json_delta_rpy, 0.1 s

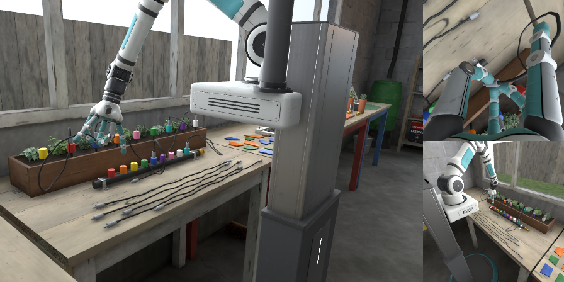R 536 256 156, 0 38 -92, 100 0 0, 10, tips 0 -12 133, 98 -32 141, 6 11 133, -7 11 134, -89 -29 145. Base. Camera -383 826 455, 59 -77 -25, -78 -62 5

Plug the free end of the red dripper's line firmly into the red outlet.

{"arm": {"position": {"x": -0.8, "y": -7.7, "z": -12.9}, "rotation": {"roll": 2.7, "pitch": -0.2, "yaw": 0.1}, "grip": 0.00}}
